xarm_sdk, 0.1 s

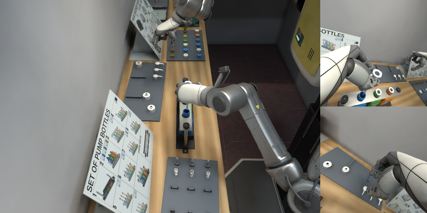R 601 -302 1082, 0 0 -100, 100 0 0, 33, tips 15 26 134, 26 75 135, 7 75 135, -11 44 71. L 507 32 1137, -1 -84 -55, -100 1 0, 6, tips 16 -33 134, 17 -64 136, 7 -48 70, -11 -46 62. Base. Camera 550 769 1760, 6 -71 -70, -100 -4 -4
right.set_servo_cartesian([600.9, -302.1, 1082.1, -180.0, -0.3, 90.0])
right.set_gripper_position(270)
right.move_thumb(14.6, 26.0, 133.8)
right.move_index(25.5, 74.8, 135.0)
right.move_middle(7.3, 75.3, 135.3)
right.move_ring(-10.8, 43.8, 70.9)
left.set_servo_cartesian([507.3, 32.5, 1136.6, 179.5, -56.8, -89.9])
left.set_gripper_position(53)
left.move_thumb(15.7, -33.2, 133.9)
left.move_index(16.9, -63.5, 135.7)
left.move_middle(7.3, -48.2, 69.8)
left.move_ring(-10.8, -45.9, 62.0)
base.move(0.0, 0.0, 0.0)

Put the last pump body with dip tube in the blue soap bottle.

right.set_servo_cartesian([600.6, -302.4, 1082.2, -180.0, -0.2, 90.0])
right.set_gripper_position(274)
right.move_thumb(14.6, 25.4, 133.8)
right.move_ring(-10.8, 43.3, 70.1)
left.set_servo_cartesian([508.4, 31.4, 1119.7, 179.9, -57.2, -90.2])
left.set_gripper_position(0)
left.move_thumb(15.7, -41.2, 132.9)
left.move_index(17.9, -56.4, 133.6)
left.move_middle(7.3, -48.1, 69.7)
left.move_ring(-10.8, -46.0, 62.0)
